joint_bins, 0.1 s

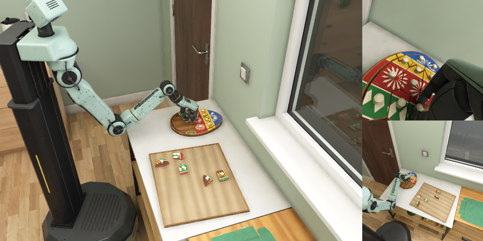R joints -32 21 101 -13 -86 18, 612 302 791, 0 0 -100, 98 18 0, 7, tips 20 38 148, 21 74 150, 8 54 76, -13 52 67. Torso joints 530. Base. Camera 762 -1345 2025, -10 79 -60, 99 11 -2

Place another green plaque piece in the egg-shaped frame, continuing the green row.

128 128 128 128 128 128 24 128 128 128 128 128 128 128 128 128 128 128 128 128 128 128 128
